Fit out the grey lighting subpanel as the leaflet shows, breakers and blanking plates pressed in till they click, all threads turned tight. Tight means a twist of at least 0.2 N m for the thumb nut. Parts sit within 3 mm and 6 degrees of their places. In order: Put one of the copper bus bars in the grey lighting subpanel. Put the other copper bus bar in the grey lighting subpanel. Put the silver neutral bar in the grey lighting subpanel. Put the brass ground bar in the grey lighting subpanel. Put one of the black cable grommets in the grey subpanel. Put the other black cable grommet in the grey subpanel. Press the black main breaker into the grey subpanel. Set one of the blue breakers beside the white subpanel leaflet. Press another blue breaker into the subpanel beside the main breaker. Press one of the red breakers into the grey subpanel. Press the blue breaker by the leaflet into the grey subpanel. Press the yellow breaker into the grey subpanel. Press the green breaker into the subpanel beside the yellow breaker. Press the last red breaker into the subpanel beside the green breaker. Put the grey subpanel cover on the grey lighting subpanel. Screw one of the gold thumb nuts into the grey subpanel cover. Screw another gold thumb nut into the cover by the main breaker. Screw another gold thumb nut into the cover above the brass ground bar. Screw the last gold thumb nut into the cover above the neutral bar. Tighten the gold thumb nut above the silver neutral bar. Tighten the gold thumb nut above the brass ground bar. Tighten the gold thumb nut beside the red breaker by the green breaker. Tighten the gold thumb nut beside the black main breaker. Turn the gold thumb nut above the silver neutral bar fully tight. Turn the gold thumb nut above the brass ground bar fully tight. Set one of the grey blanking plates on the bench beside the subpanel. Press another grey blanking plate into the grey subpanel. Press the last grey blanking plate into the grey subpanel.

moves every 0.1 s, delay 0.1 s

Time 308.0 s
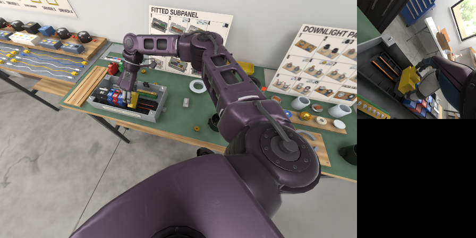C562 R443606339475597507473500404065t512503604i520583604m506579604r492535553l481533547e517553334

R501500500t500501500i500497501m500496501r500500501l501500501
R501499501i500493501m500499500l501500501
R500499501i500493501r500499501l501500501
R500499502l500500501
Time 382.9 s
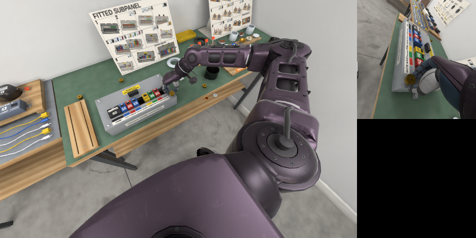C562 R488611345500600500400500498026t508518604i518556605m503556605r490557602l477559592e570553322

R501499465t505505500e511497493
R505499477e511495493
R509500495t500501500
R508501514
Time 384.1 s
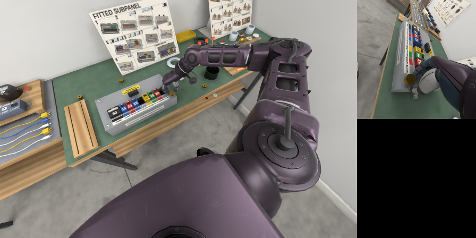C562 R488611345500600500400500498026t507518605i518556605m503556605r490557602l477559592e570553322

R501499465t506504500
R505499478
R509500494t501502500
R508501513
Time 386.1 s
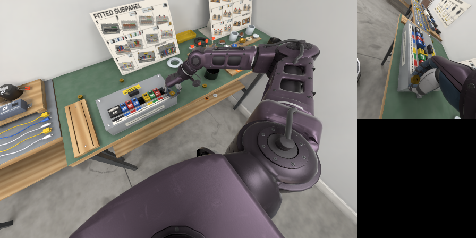C562 R491611348500600500400500498024t513523604i519560606m503558605r490558602l477559592e572553322

R490500504r500499500
R491499485e499497501
R495499473e506494497
R499500467t501501500
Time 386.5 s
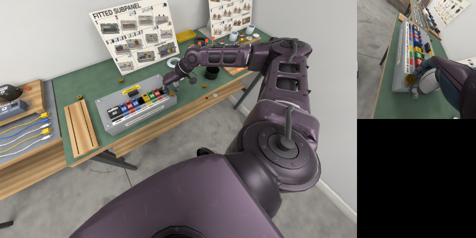C562 R488611345500600500400500498026t509518605i518556605m503556605r490557602l477559592e570552322

R501499466
R505499478
R509500494
R508501513
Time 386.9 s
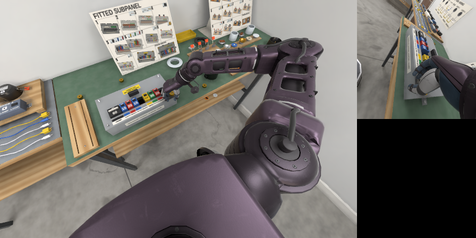C562 R490611336500600500400500498022t513522605i518556605m503556605r490557602l477559592e574551320

R504500526
R500499533
R499500534
R494501521
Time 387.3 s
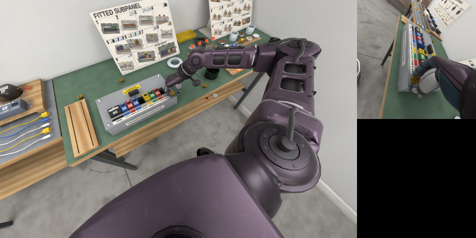C562 R491611347500600500400500498025t513522605i519560606m503558605r490557602l477559592e572552322

R489501505
R490500485
R495499473
R500499466
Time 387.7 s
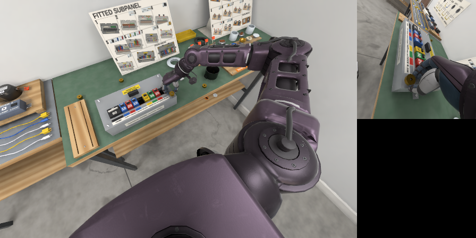C562 R488611345500600500400500498026t508518605i518556605m503556605r490557602l477559592e570552322

R501499465
R504499477t506507499
R508500494t501502499
R508500513t500501500
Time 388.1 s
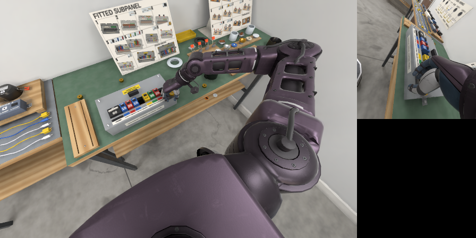C562 R490611336500600500400500498022t513522604i518556605m503556605r490557602l477559592e574552320

R505500526t499500500
R501500534e490498507
R499500533
R494500521
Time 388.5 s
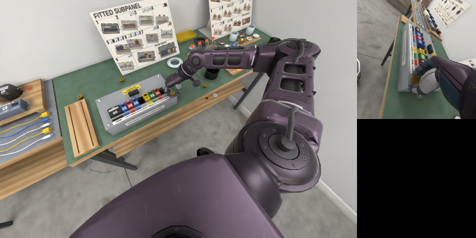C562 R491611347500600500400500498024t513522604i519561606m503558605r490557602l477559592e572552322

R489500505
R490499486
R495499476
R499499480
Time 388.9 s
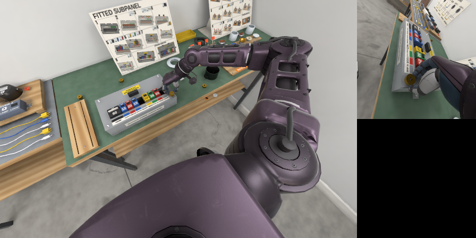C562 R488612345500600500400500498026t509518604i518556605m503556605r490557602l477559592e570552322

R499499489t505504500
Rt506506500
Rt504506499
Rt502506499
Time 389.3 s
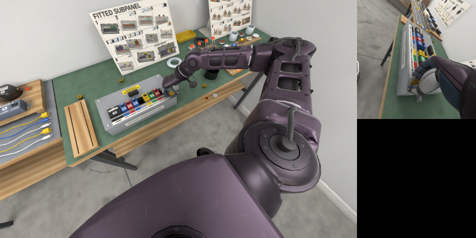C562 R488611343500600500400500498024t514520605i518556605m503556605r490557602l477559592e571552322

R500500492
R500500479t500505499
R503500475t499504499
R508499486t498499500
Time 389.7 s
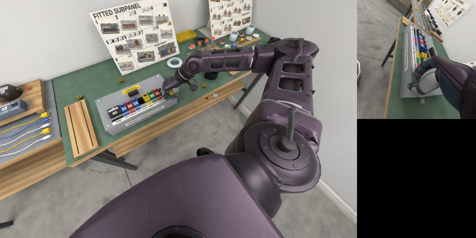C562 R488612337500600500400500498019t515525604i518556605m503556605r490557602l477559592e573552321

R509499504
R506500520t499497501
R501501530
R500501535
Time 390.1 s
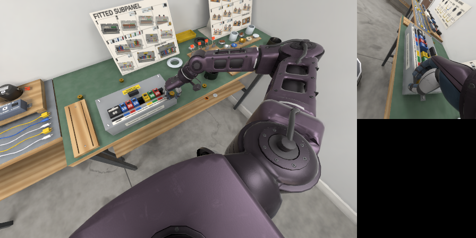C562 R491611342500600500400500497023t513522604i518556605m504559606r490559603l477559592e573552321

R497500529
R491500513e489499507
R490500496e494497504
R495500484
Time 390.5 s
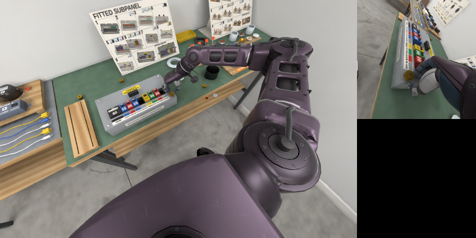C562 R488612348500600500400500498022t513522605i518556605m503556605r490557602l477559592e569552323

R501500483
hold
hold
Rt502503499
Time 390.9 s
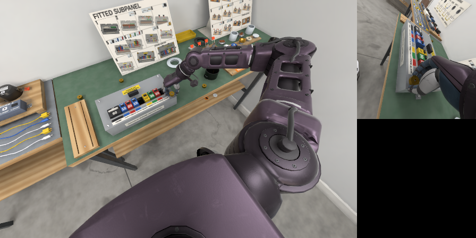C562 R489612345500600500400500498024t512520605i518556605m503556605r490557602l477559592e571552322

Rt501503499i499501501
R499500499t501498499i499508501m500506500r500506500l500506500
Rt501496499i499510500m500507500r500507500l500507500
Rt501495499i500511500
Rt500496500i500508500
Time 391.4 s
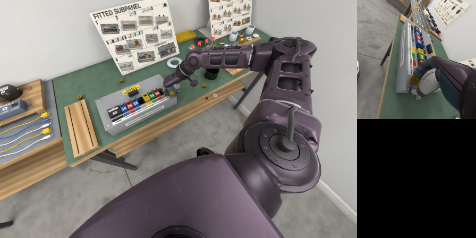C562 R488612345500600500400500498034t513517604i517564605m503562605r490563602l477565592e571552322

hold
hold
R500499499i501502500
R501489500i501501500
R505479503i501499500
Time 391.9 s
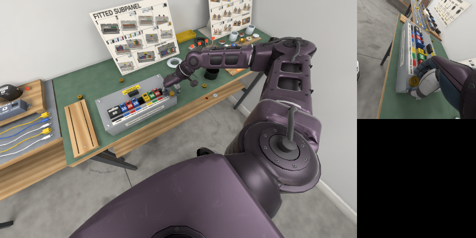C562 R489612345500600500400500498039t513514604i517568605m503563605r490564602l477566592e571551322

R521480512i500496500
R538489523
R550498530
R554502533
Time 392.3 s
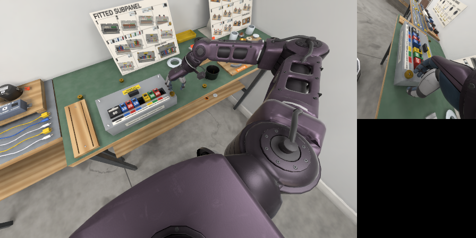C562 R499605351500600500400500498037t513514604i518565605m503563605r490564602l477566592e578550317

R555503533i500499500
R555503533
R554505533
R550509530e498501502
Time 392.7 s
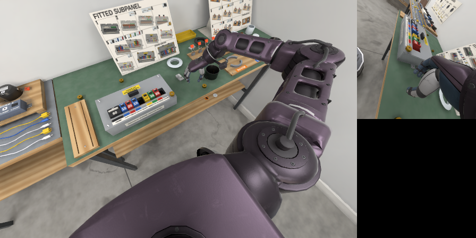C562 R522607365499600500400499498037t513514604i518564605m503563605r490564602l477566592e581551314

R536520522e493504506
R519530512e491508507
R506531504
R501522500
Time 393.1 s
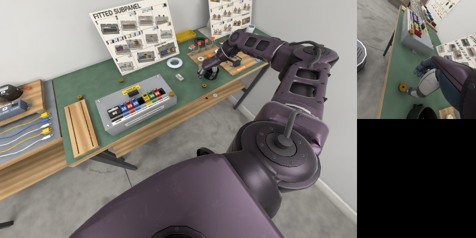C562 R535616372499600500400499498037t513514604i518564605m503563605r490564602l477566592e578554316

R499511499
hold
hold
hold
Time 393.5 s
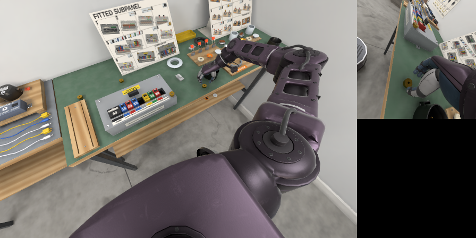C562 R535620373500600500400500498037t513514604i518564605m503563605r490564602l477566592e578555317

hold
R499509499
R499518499
R499521499
R499516499
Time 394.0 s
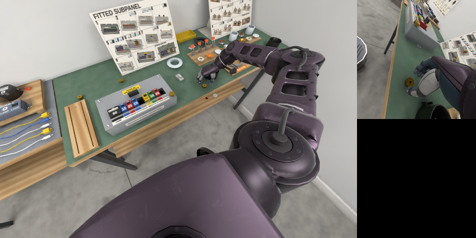C562 R535625373500600500400500498037t513514604i518564605m503563605r490564602l477566592e576557318

R499508499
hold
R500499499
hold
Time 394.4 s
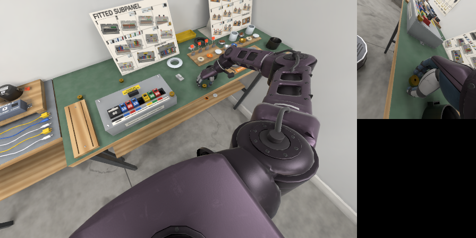C562 R535628373500600500400500498037t513514604i518564605m503563605r490564602l477566592e576558318

hold
Rt500511500i500488500m500489500r500488500l500490500
hold
Rt500511500i500488500m500488500r500488500l500490499
Rt500503500i500496499m500495500l500494499
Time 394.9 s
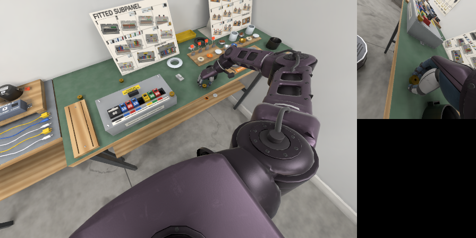C562 R535628373500600500400500498020t513522605i518555606m503554605r489553602l477556592e576558318

Rm500500499r500496500l500494500
Rt500507498i499496498m500500499
Rt501511497i499495499
R499500499t501510497m500498499
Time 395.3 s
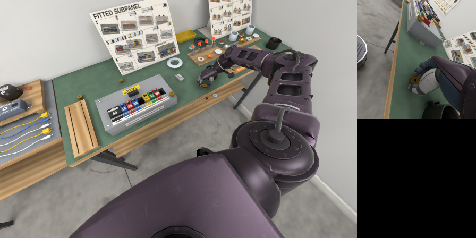C562 R535628373500600500400500498020t513522604i517554605m503554605r489549602l476551592e576558318

Ri500493498m500496499r500498500l500498500
Rt500505499i500494498m500496499
R499494499
R499483499t500506499i500495499m500498499
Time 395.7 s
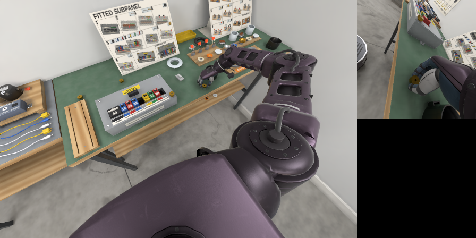C562 R535628372500600500400500498019t513522604i518553605m503553605r489547602l476549592e576558318

R499468499t501508498
R499454499
R495446496500499500500
R486446491500498500500
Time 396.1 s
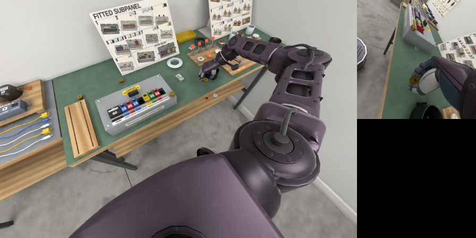C562 R534612372500600500400500498019t513522604i518554606m503554605r489547602l476549592e580553315

R473457483500495500500t501508498i499494498m501497499e505486497
R460477474500493500500t501509498e500491502
R450493468500491500500t501508498
R446501466499491500500t501507499i500495499
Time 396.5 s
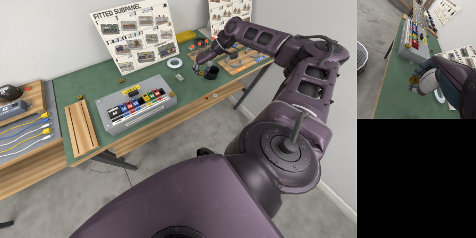C562 R520600364500600501401500489019t513522604i517553605m504554605r489547602l476549592e580549315

R445502466499491500500t501508498
R446503466500491500500t501509498i500494498
R446503466500491501500t501510497e479499516
R447503466500491501500t501510498
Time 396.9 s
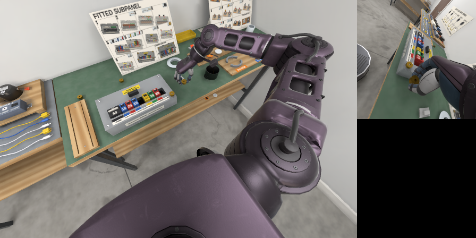C562 R498601350501600500403501477019t513522604i518553605m504554605r489547602l476549592e573549321

R446503466500491500500
R446503466500491500500
R446503466499491501500
R447503466500491501500e458501517
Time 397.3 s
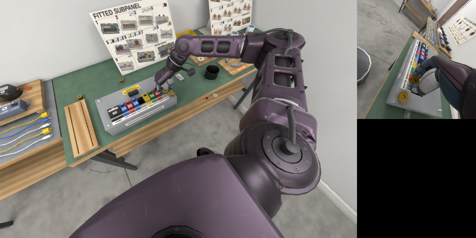C562 R477603337500600500407501464019t513523604i518553605m504554605r489547602l476549592e559550328

R448502466500491500500e455500515
R447502466500490500500e451500513
R446503466500491501500e447501510
R446503466500491501500e445502506
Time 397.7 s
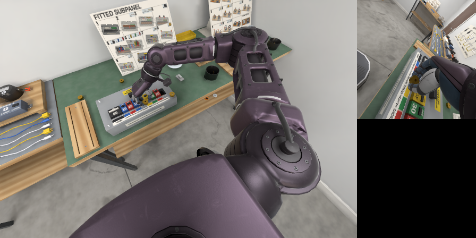C562 R455605324501600500412500452019t513523604i518553605m504554605r489547602l476549592e539550334

R447502466500491501500e443502502
R447502466500491501500
R450503467500491500500
R454501470501492500500
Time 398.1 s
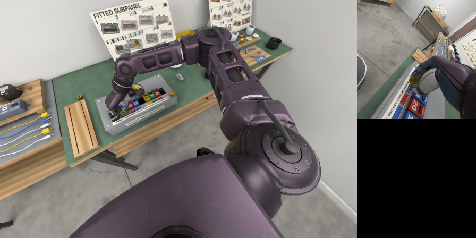C562 R434605311501600500419500442019t513523604i518553605m504554605r489547602l476549592e516551334

R463502475501494501500
R474501482500496501500
R485500490
R494500495500499500500t501507498i499495499
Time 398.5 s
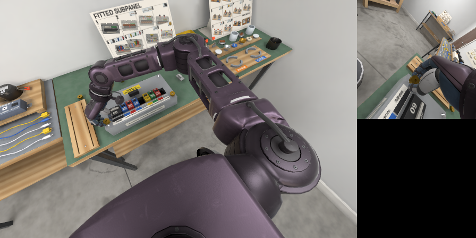C562 R423606304500600500423500436019t513523604i518553605m504554605r489547602l476549592e504553331

hold
hold
Ri500495499
hold
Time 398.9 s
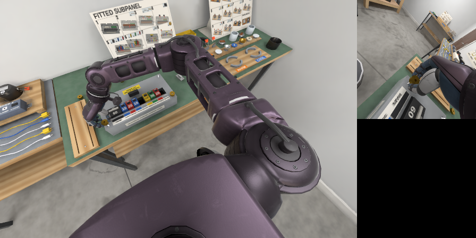C562 R422606304500600500423500436019t513522604i517554606m504554605r489547602l476549592e503554330

hold
hold
R500503499500500501500e499499500
R500506499
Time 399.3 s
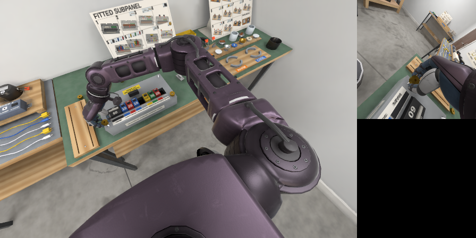C562 R422607304500600500423500436019t513522604i518554606m504554605r489547602l476549592e503553330

R500507499
R500507499
hold
R500502499
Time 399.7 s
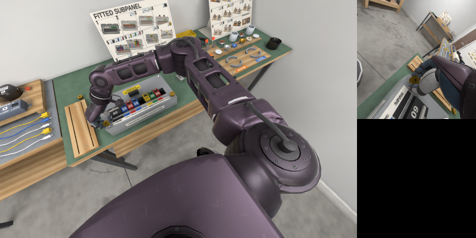C562 R422609304499600500423499436019t513522604i518554606m504554605r489547602l476549592e503555330

hold
hold
hold
R500502498t502511498i499493498
R500503498t502511497m500496499
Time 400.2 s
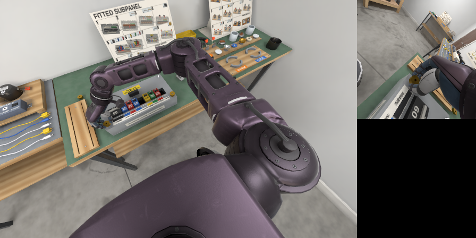C562 R422610304499600500423499436019t513522604i518554606m504554605r489547602l476549592e503555330

R500504499t502512497i500492498
R499502499501503500500
R499501499501516500500
R499500499501530500500t500511497
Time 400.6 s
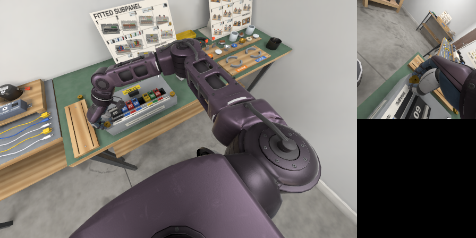C562 R422611304500600500421500439018t514523604i518553606m504554605r489547602l476549592e504554330

R499500498500534500500
R499499498499523500500t501513496i499491497m500495498
Rt502514496m500494498
R499500499500502500500t502513496m500495498
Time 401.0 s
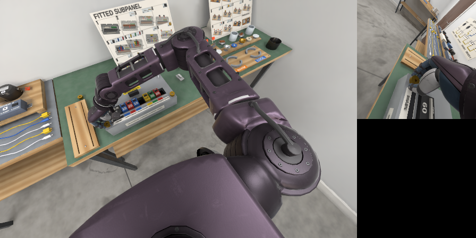C562 R422611304500600500404500471018t513523604i519553606m503554605r489547602l476549592e505549331

Rt502511497i499493498
hold
R500499499i499494498m500496499
R500500499t501506499i500497499m500498499
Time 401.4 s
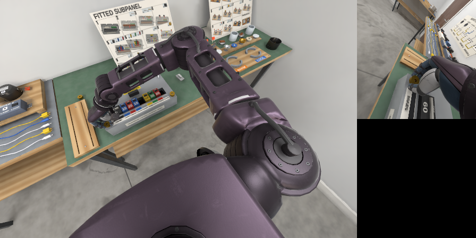C562 R422611304500600500404500472018t513523604i518553606m503554605r489547602l476549592e505549331

R500501500t500499500i501500500m500501500
R500500507t500498500i500502500m500502500r500503500l500503500
R500499517t500498500m500502500
R496499516
R492500506t500501500
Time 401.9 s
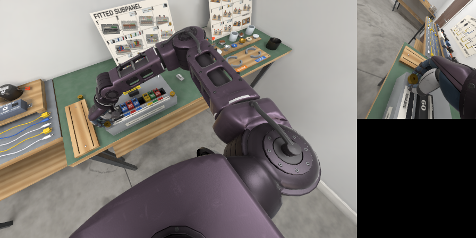C562 R422611308500600500404500472024t513521604i519558606m503556605r489549602l476551592e506550332

R493500489i500499499m500501500r500501500l500501500
R500500476i500501500r500508500l500507500
R506499469t499501500r500507500
R509499465t503503500
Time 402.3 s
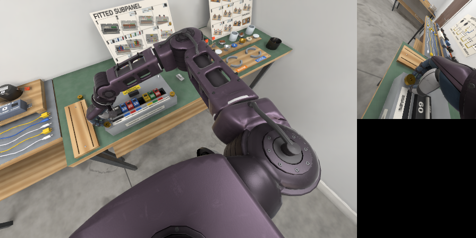C562 R421611303500600501404500472026t509518605i519556605m503556605r489553602l476555592e504549331

R510499473t504506500
R511500489t501502500i499500500
R507500508
R500500522
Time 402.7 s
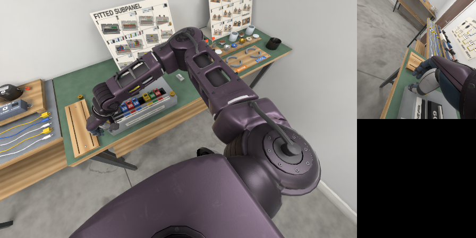C562 R425611296500600501404500472022t513523605i518557606m503557605r489557602l476558592e505550332

R494500530
R491500535
R490501525
R488500509e491500497
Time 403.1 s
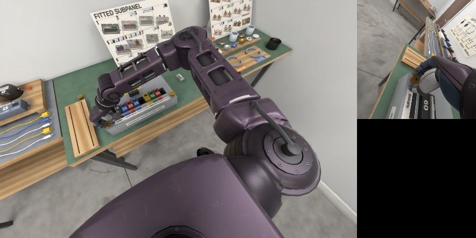C562 R422611308500600500404500472024t513522604i518560606m503558606r490557602l476558592e506550332

R492500490i500498499e488497496
R499499477e493493498
R507500469
R510500465t504502500
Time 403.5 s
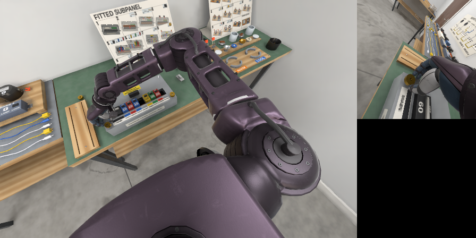C562 R421611304500600501404500472026t507518605i518556605m503557605r489557602l476558592e503548330

R510498473t506506500
R510500489t502502500
R507500508
R501500522
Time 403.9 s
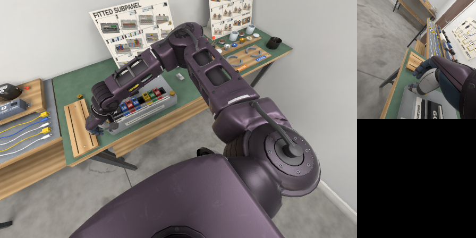C562 R425610296500600501404500472022t513522605i518556605m503557605r489557602l476558592e505547332

R494500530
R491501533t499500500
R489500525
R488500510
